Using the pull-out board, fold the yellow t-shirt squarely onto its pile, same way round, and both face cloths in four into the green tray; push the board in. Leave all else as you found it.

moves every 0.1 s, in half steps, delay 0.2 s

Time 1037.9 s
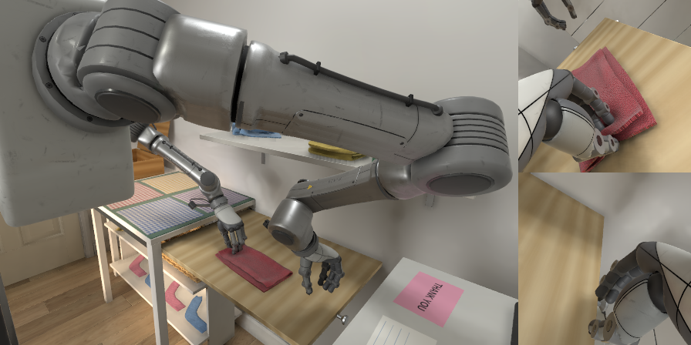C516 R540620408500600500586500551030t515527634i525573635m507574635r489574631e562517340 L481638481512599501433508574015t517460636i525427635m507430636r488441631e393534504

Lt502482493i499508498m499505498r500491500
Lt504468485i498517495m499510496r500491500
Lt506459477i497523492m499514495
Lt504465480
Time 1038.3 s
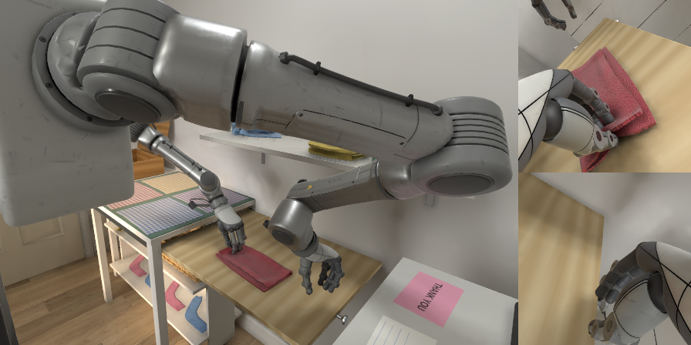C516 R540620408500600500586500551030t515527634i525573635m507574635r489574631e562517340 L481638481512599501433508574006t518452634i525428635m506431635r488440631e393534504

Lt504467480
Lt504467480
Lt504467480
Lt504467480
Lt504467480
Lt504467480
Lt504467480
L496506501t504467480
L498498499504500501500t504467480e511488505
L501488498t504467480
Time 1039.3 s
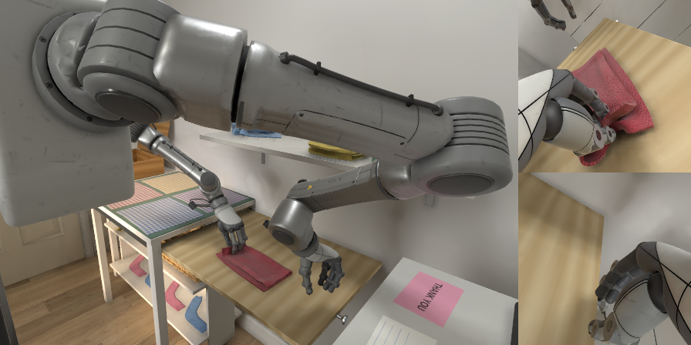C516 R540620408500600500586500551030t515527634i525573635m507574635r489574631e562517340 L481638481512599501433508574002t519449633i524428635m506432635r488435632e393534504

L503480495504500499500t504467480
L506472491505500497500t504467480
L508466486507500496500t504467480
L511462482509498496500t504467480
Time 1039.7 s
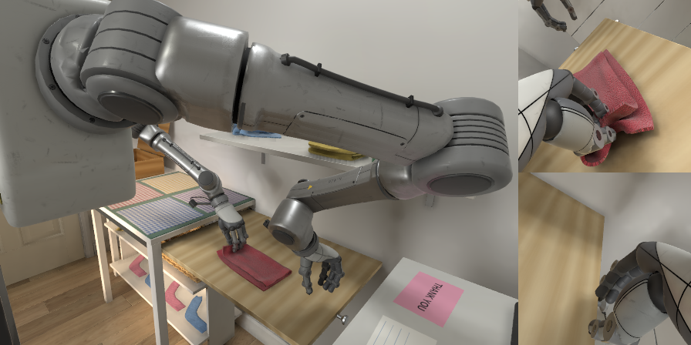C516 R540620408500600500586500551030t515527634i525573635m507574635r489574631e562517340 L482636480512599503434506574002t519448633i524429635m506432635r488435632e394531505

L512460476509498496500t504467480
L515460473507500498500t504467480
L520460472507500498500t504467480
L522460473509498498500t504467480
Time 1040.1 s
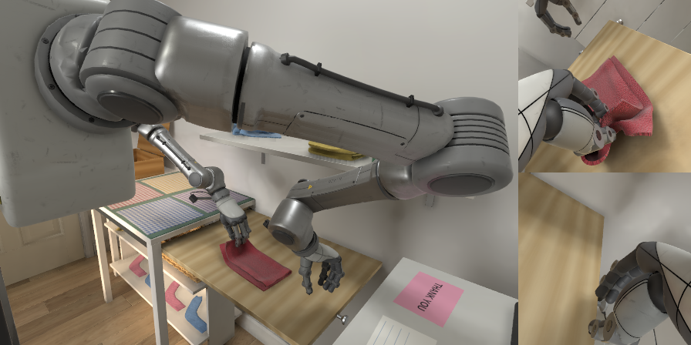C516 R540620408500600500586500551030t515527634i525573635m507574635r489574631e562517340 L485628477515599509433503574002t519448633i524429635m506433635r488435632e394526507

L522460471508498500500t504467480
L516468477506498500500t504467480
L509484488504500499500t504467480
Lt504467480
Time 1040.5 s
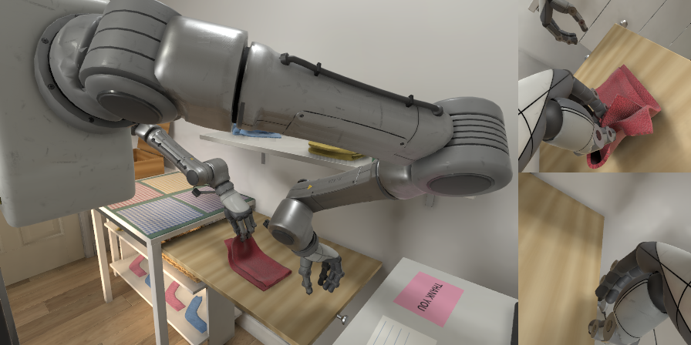C516 R540620408500600500586500551030t515527634i525573635m507574635r489574631e562517340 L489620472515598514433499574001t519448633i524429635m506433635r488435632e392529507

L499498498500500500500t504467480
Lt504467480
Lt504467480
Lt504467480
L498500499t504467480
L498500501t504467480
Lt504467480
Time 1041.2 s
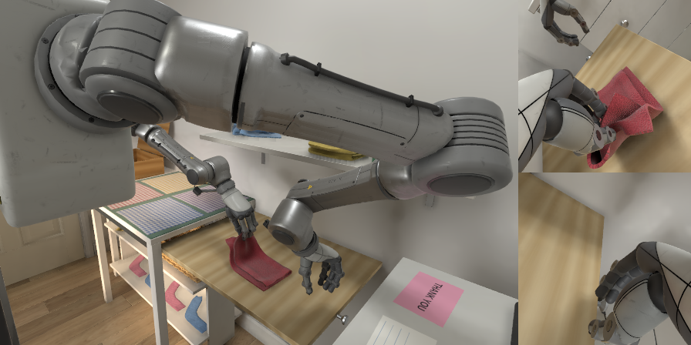C516 R540620408500600500586500551030t515527634i525573635m507574635r489574631e562517340 L490619471515598515433499574001t519448633i524429635m506433635r488435632e392529506

Lt504467480
Lt504467480
Lt504467480
L499496496t504467480
L510488484504500499500t504467480
L522480471506498500500t504467480
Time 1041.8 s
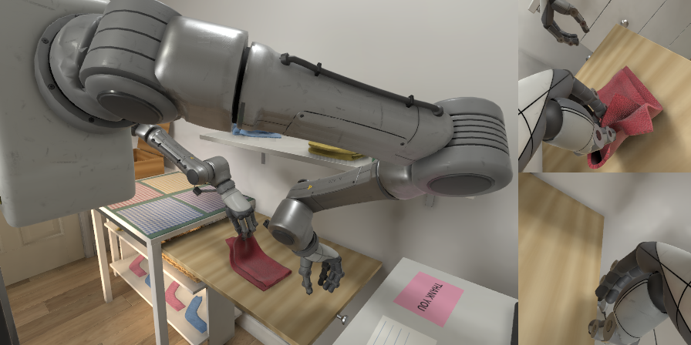C516 R540620408500600500586500551030t515527634i525573635m507574635r489574631e562517340 L490619471515598515433499574001t519448633i524429635m506433635r488435632e392529506

L530480464506498502500t504467480
L530486462506498502500t504467480
L533498461508500502500t504467480
L531508460507498504500t504467480
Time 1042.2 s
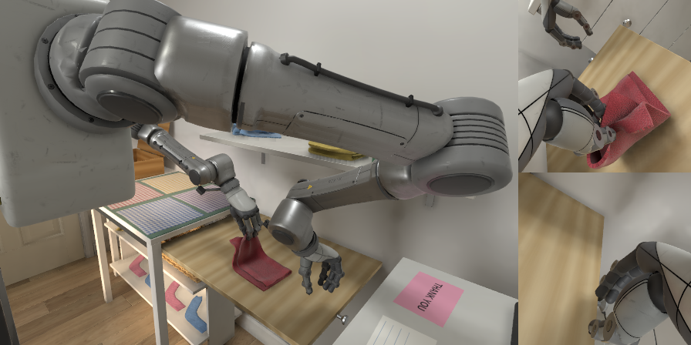C516 R540620408500600500586500551030t515527634i525573635m507574635r489574631e562517340 L495616466514597519432496573001t519449633i524429635m506433635r488435632e395532505

L532516463506498508500t504467480
L532524465504498507500t504467480
L529526468504498509500t504467480
L526528470504498509500t504467480
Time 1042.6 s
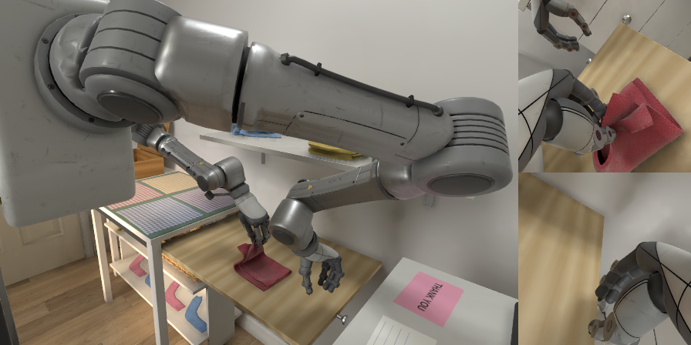C516 R540620408500600500586500551030t515527634i525573635m507574635r489574631e562517340 L502618459510597523431490572001t519449633i524429635m505433635r488435632e404537501

L525528474503498511500t504467480
L523528475501498511500t504467480
L523528477500498508500t504467480e550504476
L521528476500498508500t504467480e546506473
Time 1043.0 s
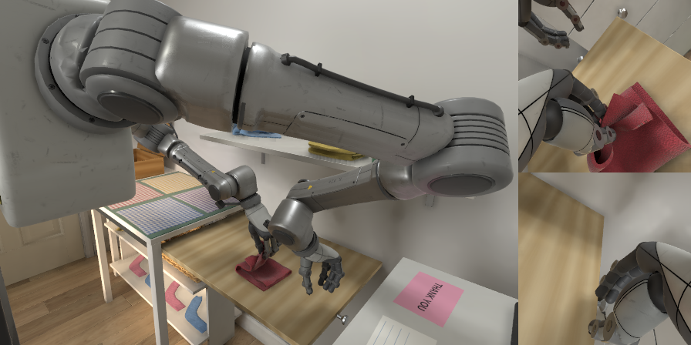C516 R540620408500600500586500551030t515527634i525573635m507574635r489574631e562517340 L507625453502597525431483571001t519449633i524429635m505433635r488435632e415541495

R498498499 L521530476500500508500t504467480
L520526478498500506500t504467480
L512516487499500504500t504467480
Lt504467480
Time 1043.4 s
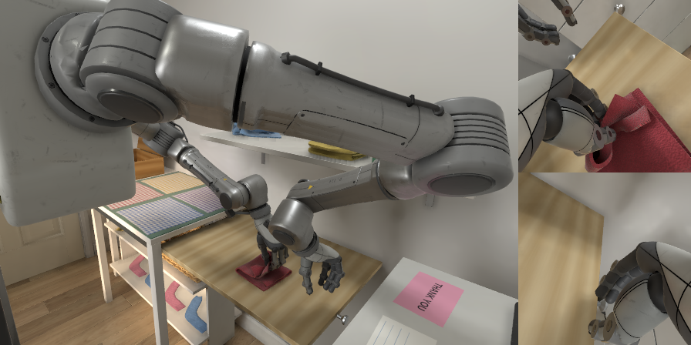C516 R540620408500600500586500551030t515527634i525573635m507574635r489574631e562517340 L512631448496597525432479571001t519449633i524429635m505433635r488435632e424543490

Lt504467480
Lt504467480
Lt504467480
Lt504467480
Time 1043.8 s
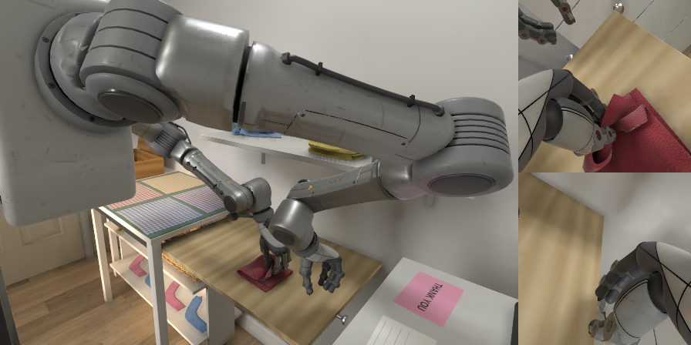C516 R540620408500600500586500551030t515527634i525573635m507574635r489574631e562517340 L513632447495597524432478571001t519449633i524429635m505433635r488435632e427544488

L499498498t503471483i499520494m501510496
L502498494t501487493i500515497m501507498
L504498493t498509500i501507500m501502500r500498500
L506500491t497518501i500501500m500498500r500495500
L506500491t498514501i500503500m500500501r500499500
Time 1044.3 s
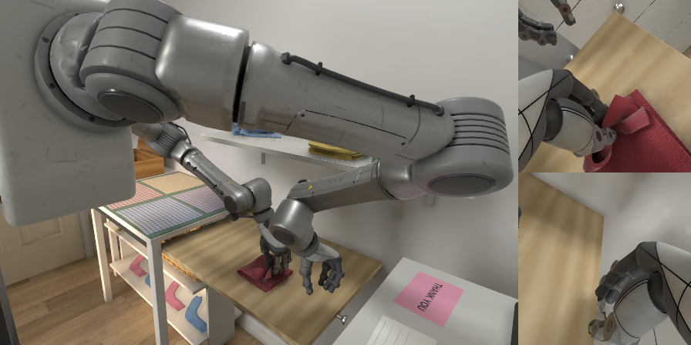C516 R540620408500600500586500551030t515527634i525573635m507574635r489574631e562517340 L514632446495597524432478571002t518451633i525431635m506434635r488435632e427544487

L507498489t498513501i500498501m500497501r500497500
L510496486t499505500i500498500m500498500
L510496484t499504500i500494500m500495500r500494500
L513498483t499503500i500494500m500494500r500494500
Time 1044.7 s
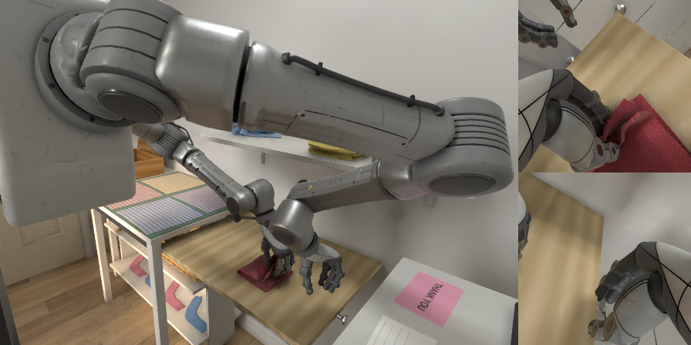C516 R540620408500600500586500551030t515527634i525573635m507574635r489574631e562517340 L516632444494597524432478570021t515469634i525432636m506432636r488432632e429544486

L512498485
L513494483
L513488483499500498500t500501500
L510480486499500496500
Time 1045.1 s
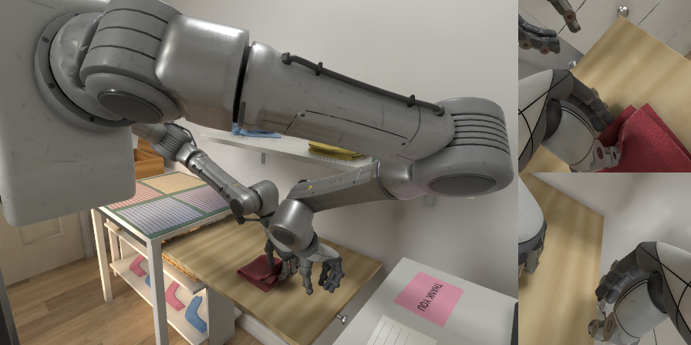C516 R540620408500600500586500551030t515527634i525573635m507574635r489574631e562517340 L519632441494597525432478570030t515472634i525426636m506426636r488425632e432545483

L507472487500500492500
L505464489499500489500
L504458491499502489500
L502464492498502491500
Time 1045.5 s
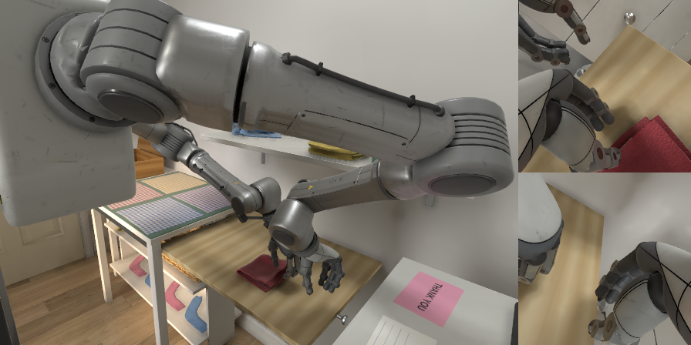C516 R540620408500600500586500551030t515527634i525573635m507574635r489574631e562517340 L521628438498597524432481571031t515473634i525426636m506426636r488425632e433545482

L499480496
L498494499
hold
hold
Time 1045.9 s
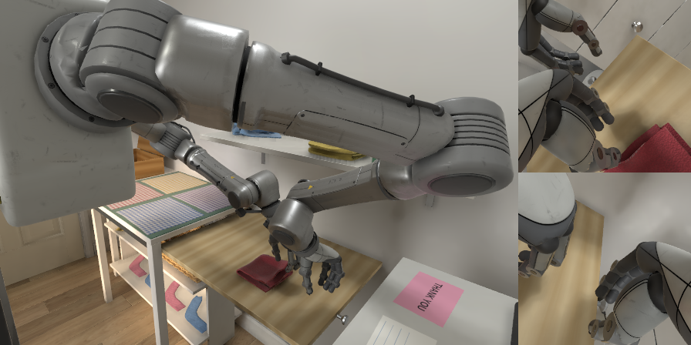C516 R540620408500600500586500551030t515527634i525573635m507574635r489574631e562517340 L522622437503597523431485571031t515473634i525426636m506426636r488425632e431544485

L473472518502498492500
L448446534502494486500
L432438546500492484500
L431444550500490484500
L432454557497486487500
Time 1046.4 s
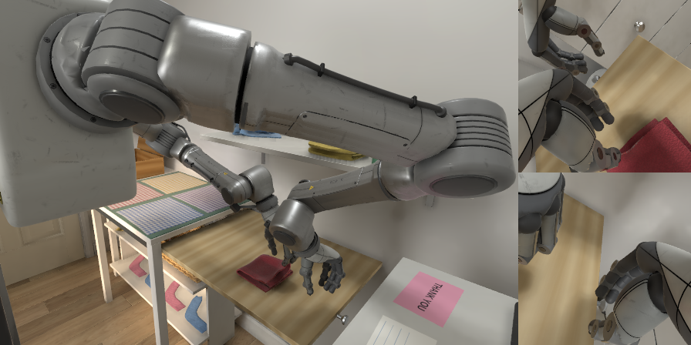C516 R541620408500600500586500551030t515527634i525573635m507574635r489574631e562517340 L518617440507597524430488570031t515473634i525426636m506426636r488425632e424543489

L430462562494484490500
L427468568494482492500
L424472571493478494500e394480528
L421474573491476494500e393476522
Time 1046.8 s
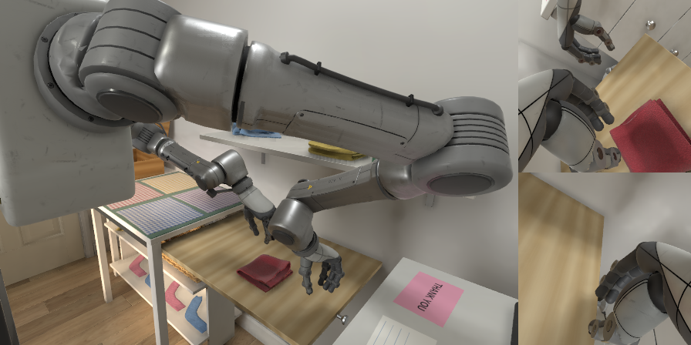C516 R540620408500600500586500551030t515527634i525573635m507574635r489574631e562517340 L505607451515596523423497563031t515473634i525426636m506426636r488425632e403542498

L423474573491478494500
L424478571491478494500
L428480570491476494500
L431484567493474496500
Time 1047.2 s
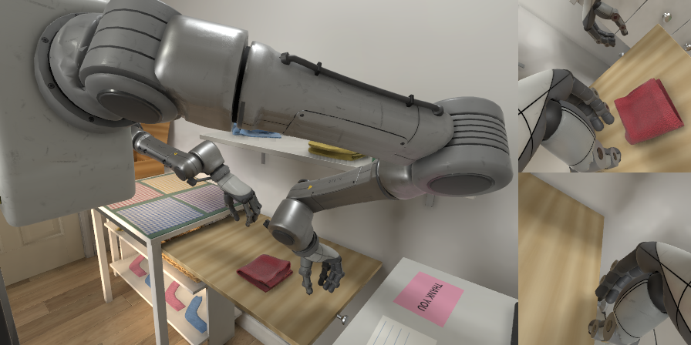C516 R540620408500600500586500551030t515527634i525573635m507574635r489574631e562517340 L489602466516597520414504551031t515473634i525426636m506426636r488425632e381538503

L433488565492474498500
L436492564494472498500
L440494563494472498500
L441494561494472498500
